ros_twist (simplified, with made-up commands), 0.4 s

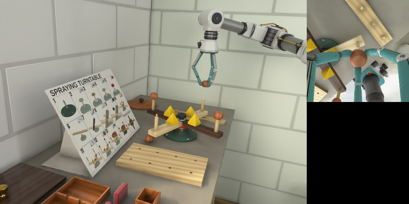R 510 -296 1011, 0 0 -100, -97 -26 0, 31, tips 0 -20 199, 19 11 199, -19 11 199. Base. Camera 324 855 1270, 34 -89 -30, -93 -37 5

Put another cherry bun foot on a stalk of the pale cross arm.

twist: {linear: {x: 0.005, y: 0.001, z: -0.106}, angular: {x: 0.00, y: 0.00, z: 0.00}}
gripper: {position: 0.016}
thumb: {thumb_x: 0.000, thumb_y: 0.000, thumb_z: 0.000}
index: {index_x: 0.000, index_y: 0.000, index_z: 0.000}
middle: {middle_x: 0.000, middle_y: 0.000, middle_z: 0.000}
cmd_vel: {linear: {x: 0.000, y: 0.000}, angular: {z: 0.000}}
